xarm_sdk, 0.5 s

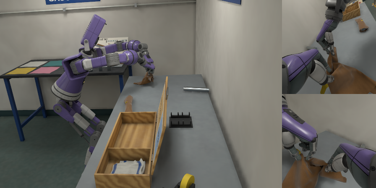R 602 77 968, -9 33 -94, 97 25 0, 0, tips 14 43 126, 16 54 126, 7 45 63, -10 43 56. L 577 164 973, -7 -5 -100, -64 77 0, 5, tips 15 -33 125, 15 -61 125, 6 -44 75, -10 -41 66. Base. Camera 795 -2041 1628, -12 92 -37, 99 11 -6
right.set_servo_cartesian([602.5, 76.5, 967.9, -179.8, -20.0, 104.2])
right.set_gripper_position(0)
right.move_thumb(14.4, 42.5, 125.6)
right.move_index(16.1, 54.3, 126.4)
right.move_middle(6.5, 45.3, 62.6)
right.move_ring(-9.9, 42.6, 55.7)
left.set_servo_cartesian([577.1, 163.6, 972.7, 180.0, -4.9, -139.9])
left.set_gripper_position(41)
left.move_thumb(14.7, -32.7, 124.7)
left.move_index(15.5, -60.6, 125.2)
left.move_middle(6.4, -44.0, 74.6)
left.move_ring(-9.8, -40.6, 66.3)
base.move(0.0, 0.0, 0.0)

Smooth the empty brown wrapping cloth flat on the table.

right.set_servo_cartesian([601.5, 74.4, 973.4, -179.8, -20.1, 104.1])
right.move_thumb(19.2, 77.5, 108.5)
right.move_index(23.5, 18.6, 107.4)
right.move_middle(6.6, 44.5, 63.1)
right.move_ring(-9.8, 42.1, 55.8)
left.set_servo_cartesian([577.1, 163.6, 974.7, 180.0, -4.9, -139.9])
left.set_gripper_position(37)
left.move_thumb(14.6, -33.1, 124.7)
left.move_index(15.0, -60.2, 124.8)
left.move_middle(6.4, -43.9, 74.4)
left.move_ring(-9.8, -40.7, 66.3)
base.move(0.0, -0.1, 0.0)
